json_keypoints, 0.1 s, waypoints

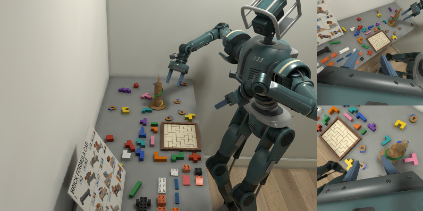R 321 -392 177, 48 29 -83, 51 -86 0, 63. L 418 235 394, 24 -66 -71, -94 -34 0, 62. Base. Camera 1231 1304 1135, -38 -78 -50, -91 42 3
{"right": {"points": [262.7, -426.6, 276.3, 299.8, -356.1, 177.4, 342.0, -427.5, 177.1]}, "left": {"points": [389.6, 314.2, 479.1, 380.1, 220.8, 394.0, 456.8, 248.4, 394.2]}, "base": [0.0, 0.0, 0.000]}

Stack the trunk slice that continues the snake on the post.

{"right": {"points": [268.5, -418.1, 270.5, 298.1, -345.2, 170.8, 346.8, -412.4, 170.7]}, "left": {"points": [390.9, 314.9, 479.9, 379.8, 221.3, 395.2, 457.0, 247.7, 395.2]}, "base": [-0.2, -0.4, 0.000]}
